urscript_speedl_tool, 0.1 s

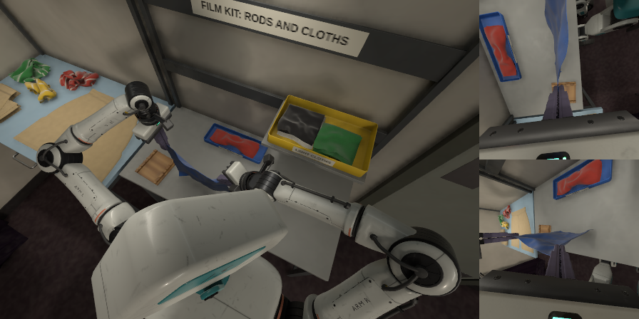R -68 687 311, -53 74 41, 58 67 -46, 2. L -287 682 448, -4 100 3, -44 1 -90, 2. Base. Camera 973, -1 87 49, 100 1 0

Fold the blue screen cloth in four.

speedl(in_tool([0.006, 0.020, 0.019, 0.00, 0.03, 0.03]), a=5) # right
rq_move(255) # right
speedl(in_tool([0.004, -0.031, 0.053, 0.08, -0.03, -0.01]), a=5) # left
rq_move(254) # left
set_base([0.000, 0.000, 0.00])
